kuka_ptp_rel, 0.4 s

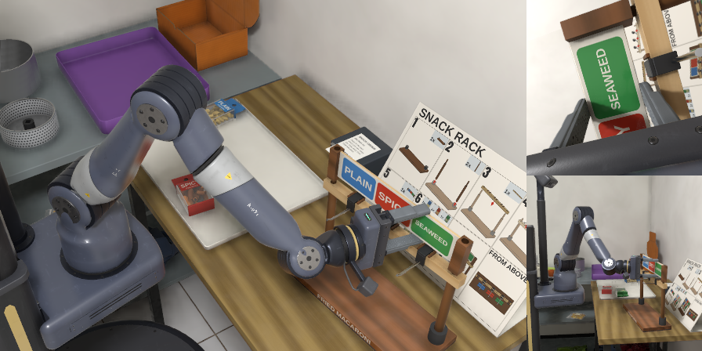R joints 69 43 87 -59 -58 -48, 430 -522 269, 92 -39 -1, 0 2 -100, 64. Torso joints 451. Base. Camera -328 -943 1121, 50 55 -67, 74 -68 0

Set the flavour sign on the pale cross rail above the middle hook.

PTP_REL {A1 -0.17, A2 1.07, A3 0.04, A4 1.09, A5 -0.82, A6 -2.53}
GRIP(54.2)
